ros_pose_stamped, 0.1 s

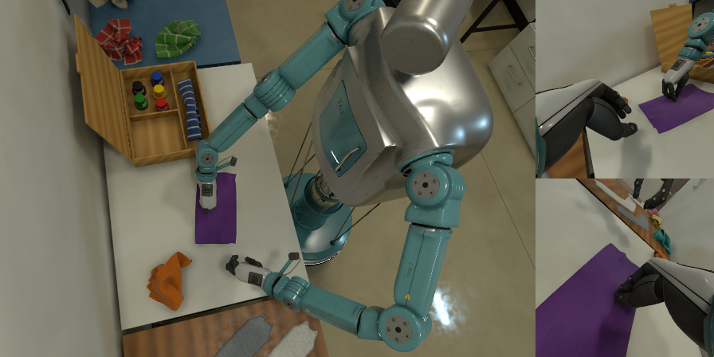R 481 19 17, 1 0 -100, 24 97 0, 0, tips 15 42 125, 22 49 125, 4 47 126. L 423 236 122, 4 -52 -85, -96 21 -18, 20, tips 15 -29 124, 21 -65 125, 4 -64 125. Base. Camera 531 404 1275, -20 -33 -92, -96 23 12
right_pose: {position: {x: 0.4807, y: 0.0188, z: 0.0167}, orientation: {x: 0.122, y: 0.993, z: 0.000, w: 0.004}}
right_gripper: {position: 0.0000}
right_thumb: {thumb_x: 0.0145, thumb_y: 0.0424, thumb_z: 0.1252}
right_index: {index_x: 0.0221, index_y: 0.0493, index_z: 0.1254}
right_middle: {middle_x: 0.0037, middle_y: 0.0467, middle_z: 0.1256}
left_pose: {position: {x: 0.4234, y: 0.2364, z: 0.1218}, orientation: {x: 0.586, y: -0.764, z: 0.229, w: 0.147}}
left_gripper: {position: 0.0204}
left_thumb: {thumb_x: 0.0150, thumb_y: -0.0292, thumb_z: 0.1242}
left_index: {index_x: 0.0209, index_y: -0.0646, index_z: 0.1249}
left_middle: {middle_x: 0.0043, middle_y: -0.0645, middle_z: 0.1253}
base: {forward: 0.0000, left: 0.0000, turn_left: 0.000}

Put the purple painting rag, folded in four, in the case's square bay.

right_pose: {position: {x: 0.4837, y: 0.0181, z: 0.0247}, orientation: {x: 0.126, y: 0.992, z: -0.001, w: 0.000}}
right_gripper: {position: 0.0051}
right_thumb: {thumb_x: 0.0155, thumb_y: 0.0284, thumb_z: 0.1262}
right_index: {index_x: 0.0221, index_y: 0.0653, index_z: 0.1274}
right_middle: {middle_x: 0.0037, middle_y: 0.0677, middle_z: 0.1276}
left_pose: {position: {x: 0.4234, y: 0.2365, z: 0.1218}, orientation: {x: 0.586, y: -0.764, z: 0.229, w: 0.147}}
left_thumb: {thumb_x: 0.0153, thumb_y: -0.0283, thumb_z: 0.1240}
left_index: {index_x: 0.0208, index_y: -0.0645, index_z: 0.1249}
left_middle: {middle_x: 0.0043, middle_y: -0.0644, middle_z: 0.1253}
base: {forward: 0.0000, left: 0.0001, turn_left: 0.000}
